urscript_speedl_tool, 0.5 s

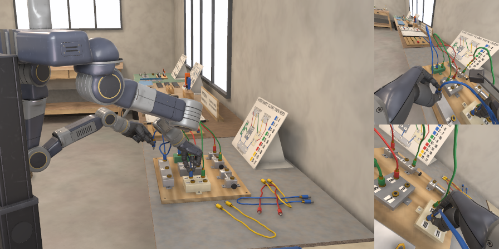R 14 583 1571, -1 100 8, 97 -1 24, 0, tips 14 35 124, 16 53 126, 6 44 65, -10 41 58, -22 41 53. L -148 490 1649, 73 68 -5, -6 0 -100, 2, tips 12 -35 124, 16 -59 126, 7 -45 63, -10 -43 55, -22 -42 51. Base. Camera 1524, 0 25 97, 100 1 0

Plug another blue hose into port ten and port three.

speedl(in_tool([0.005, 0.010, -0.041, 0.00, 0.00, 0.00]), a=5) # right
rq_move(233) # right
set_thumb([-0.001, -0.035, 0.005]) # right
set_index([-0.004, 0.043, 0.007]) # right
set_middle([0.000, 0.000, 0.015]) # right
set_ring([0.000, -0.007, 0.009]) # right
set_little([0.000, 0.000, 0.007]) # right
speedl(in_tool([0.000, -0.002, 0.002, 0.00, 0.00, 0.00]), a=5) # left
rq_move(255) # left
set_thumb([0.000, 0.000, 0.000]) # left
set_index([0.000, 0.000, 0.000]) # left
set_middle([0.000, 0.000, 0.000]) # left
set_ring([0.000, 0.000, 0.000]) # left
set_little([0.000, 0.000, 0.000]) # left
set_base([0.000, 0.000, 0.000])
